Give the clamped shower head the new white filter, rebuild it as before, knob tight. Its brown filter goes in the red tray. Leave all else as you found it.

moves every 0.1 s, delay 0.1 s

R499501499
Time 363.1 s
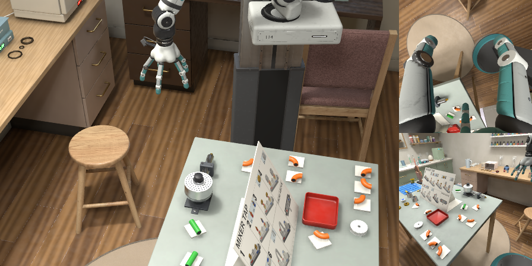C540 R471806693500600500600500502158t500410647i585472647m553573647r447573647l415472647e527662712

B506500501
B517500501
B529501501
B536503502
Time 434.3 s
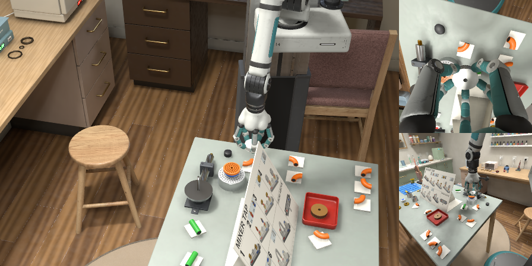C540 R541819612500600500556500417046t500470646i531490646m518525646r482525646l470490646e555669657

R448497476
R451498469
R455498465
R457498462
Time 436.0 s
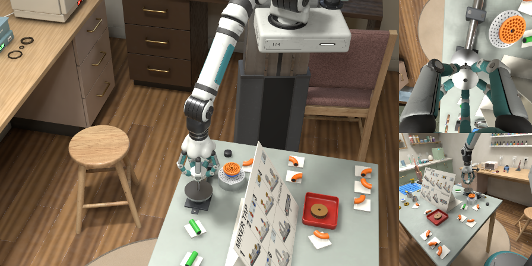C540 R501821582499600500556500417046t500470646i531490646m518525646r482525646l470490646e536695645

R499509498
R499507498
hold
hold
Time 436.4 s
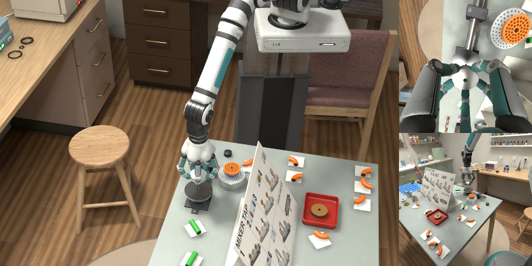C540 R501823581499600500556500417046t500470646i531490646m518525646r482525646l470490646e536696645

R498502498
R498503498
R498509498
R498516498
R498523498
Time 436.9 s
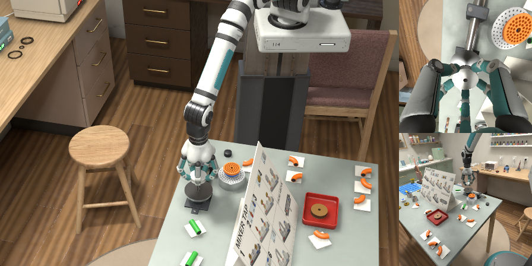C540 R501826581499600500556500417046t500470646i531490646m518525646r482525646l470490646e536698644

R498529498
R498530498
R498527499
R498522499
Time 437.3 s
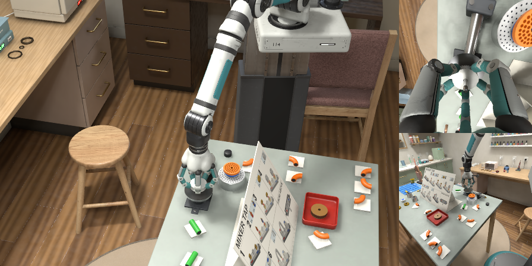C540 R501835581500600500556500417046t500470646i531490646m518525646r482525646l470490646e534705642

R498517498
R498512498i488502496l511501497
hold
hold
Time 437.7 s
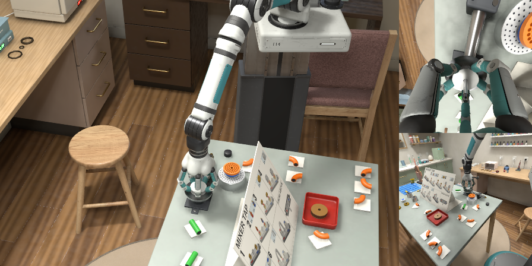C540 R501837581499600500556500417045t500470646i531490646m518525646r482525646l470490646e534707641

R498506499i489504496m493491496r507491496l511504496
R498502499t500507498i492503497m495493497r505493497l508503497
R498502499t500502499i497501499m498498499r502497499l503501499
Rt500499500i500499500m500500499r500500499l500499500
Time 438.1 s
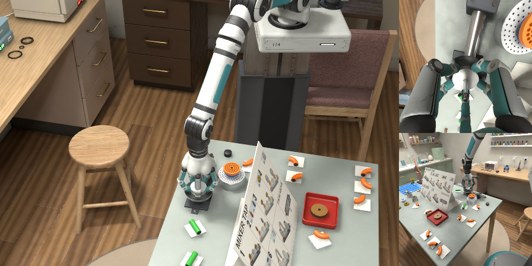C540 R501837581499600500556500417046t500469646i531490646m519525646r482525646l470490646e534706641

Ri500499500m500501500r500501500
Rt500499500i500499500l499499500
Rt500499500i501499500m500501500r500501500
Rt500497500i503499500m502502500r498502500l497498500
Rt500496500i504498500m503503500r498503500l496498500
Ri503499500l497499500
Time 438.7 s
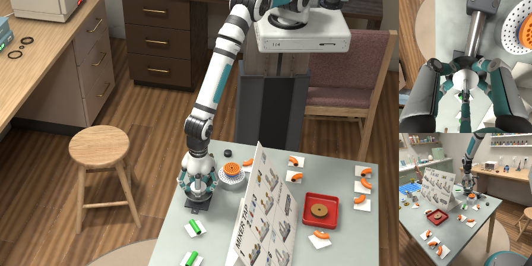C540 R500837582499600500556500417052t500466646i534489646m520528646r480528646l467489646e534706642

Rt500497500m501502500
Rt500498500m501501500r499501500
Rt500498500m500501500r499501500l499500500
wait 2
Ri501500501m501501501
hold
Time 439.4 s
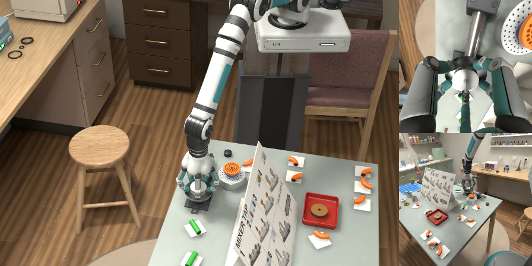C540 R500837582499600500556500417060t500462646i537488647m523531647r478531646l464488646e534706642

hold
R498503497
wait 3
R498497498t500497501i502499500m501502500r497503501l497499501
R498491498
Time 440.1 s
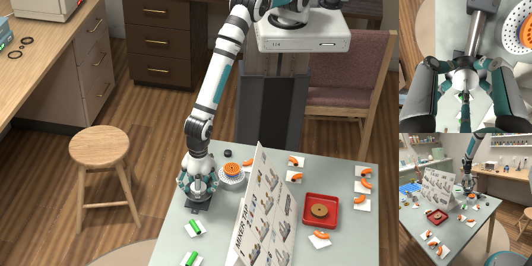C540 R500837581499600500556500417061t500462646i537488647m523531647r478531646l464488646e534706641

R498483498t500497500l497499500
R498476497t500499500r500501500l499500500
R499468497t500499500i501500500m501501500r500501500l499500500
R500465499t500499500l499500500
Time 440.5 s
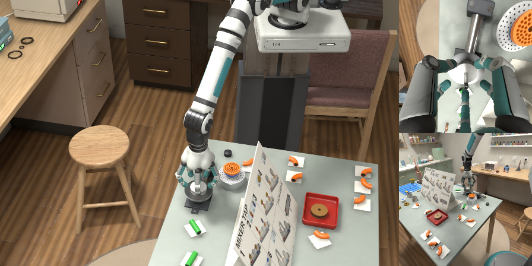C540 R500828581499600500556500417066t500459647i539487647m524533647r476533647l461487647e536698644

R506469504
R514478510
R525489517
R533497523
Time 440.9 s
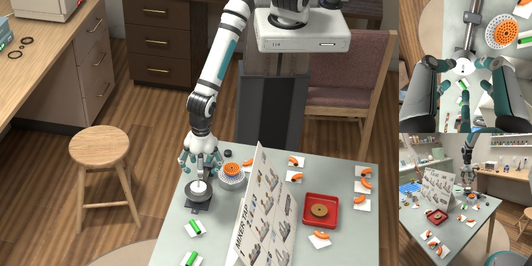C540 R505815585499600499556500417068t500458647i539487647m525534647r476534647l460487647e540686649

R537502527
R538505527
R535509525
R530512522
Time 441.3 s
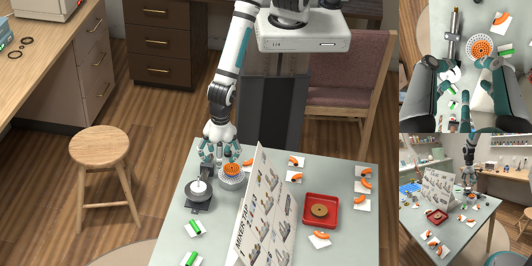C540 R522816597499600499556500417068t500458647i539487647m525534647r476534647l460487647e548676653

R519514514
R509514506
R502510501
hold
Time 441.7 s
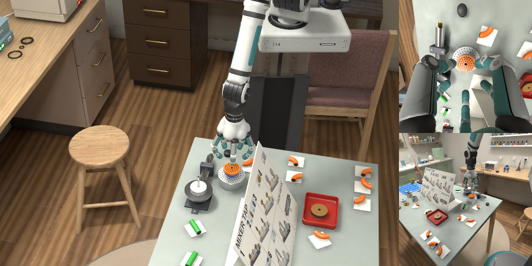C540 R529821603499600500556500417068t500458647i540487647m525534647r476534647l460487647e549676652

hold
hold
hold
R498507498500501500500
R498514499
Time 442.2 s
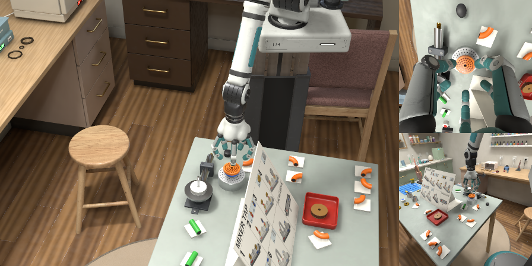C540 R529821603499600500556500417068t500458647i540487647m525534647r476534647l460487647e549677652

R498522499
R499527499500501499500
R499528499
R498525499500501500500t500502500i497501500m498498500r501498500l502501500
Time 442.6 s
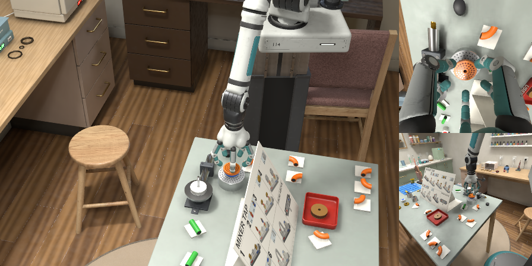C540 R529831603500600500555500416068t500458647i540487647m525534647r476534647l460487647e547683648

R498519498t500505500i494502500m496495500r503495500l505502500
R499514498t500505500
R499508499t500505500i494502500m497495500r503495500l505501500
R499504499t500505500i494502500m497495500r504495500l505501500
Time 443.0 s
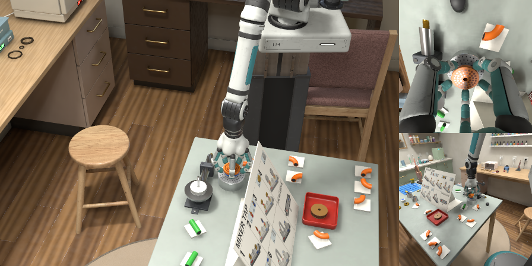C540 R529837603500600500554500416057t500463647i534489647m521529647r479529647l465489647e546687645

R499502499501499500500t500505500i494502500m497495500r504495500l505501500
R499502499501498500500t500501500i494502500m499499500r501499500l505502500
R498502498t500503499i497501498m498497498r502497498l502501499
Rt500506497i492503496m495493496r505493496l506502497
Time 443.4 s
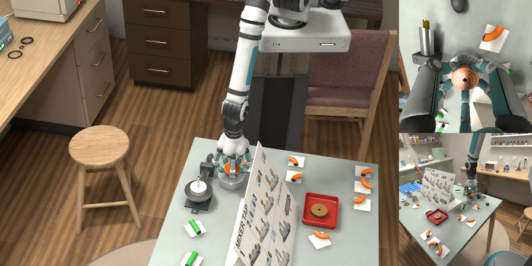C540 R529837603500600500556500417054t500464647i531490648m520528647r479528647l468489647e546687645

Rt500509497i489503495m493490495r508490495l509503496
Rt500508497
R499501499m494491497l509503497
R499495498r506491497
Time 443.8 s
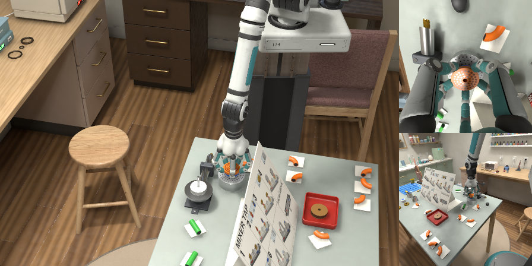C540 R529837603500600500556500417052t500465647i530490647m519527646r480527646l468489646e546687645

R497486497
R493473494
R487465491
R477466482
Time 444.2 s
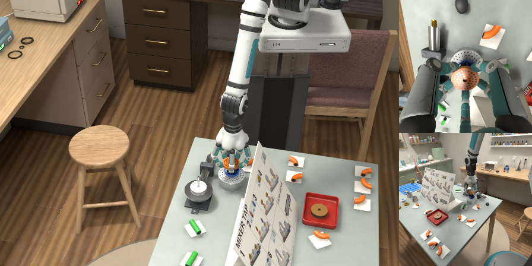C540 R528828602500600500556500417052t500465647i530490647m519527647r480527647l468489646e547683648

R469474475
R461486469i491504496
R457496467
R459503467
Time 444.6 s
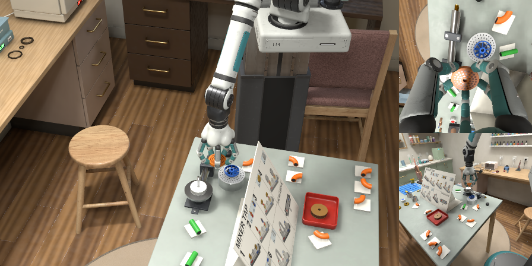C540 R512818590500600500556500417052t500465647i530490647m519527647r480527647l468489646e542685649

R463507471
R474511480
R485513488
R494510494
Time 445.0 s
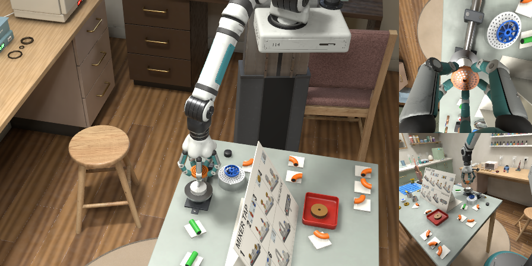C540 R501821582500600501556500417052t500465647i530490646m519527647r480527647l468489646e536695645

hold
hold
hold
R499505498
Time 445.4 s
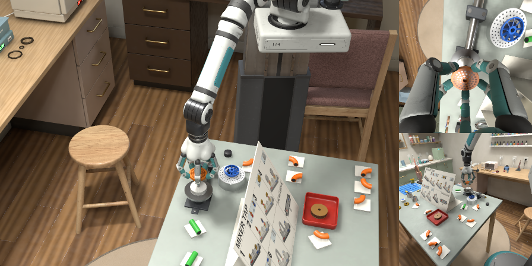C540 R501822581500600500556500417052t500465647i530490646m519527647r480527647l468489646e536696645

R499509499
R499510499
R499509498i491504497r506490496
hold
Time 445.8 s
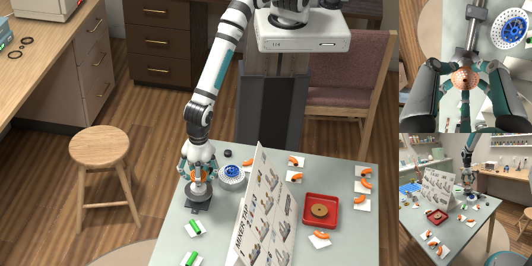C540 R501825582500600500556500417052t500465646i530490646m519527647r480527647l468489646e536697644

hold
R498502498
hold
R498504498
R498508497
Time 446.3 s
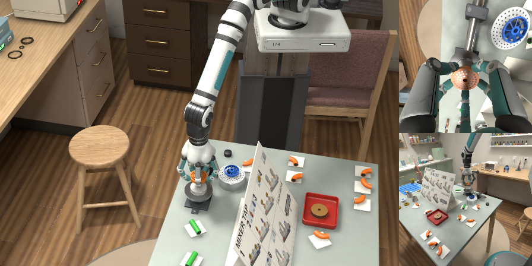C540 R501825582500600500556500417052t500465646i530490647m519527647r480527647l468489646e536698644

R498513497
R499519498
R499521498m495490497
R498518498
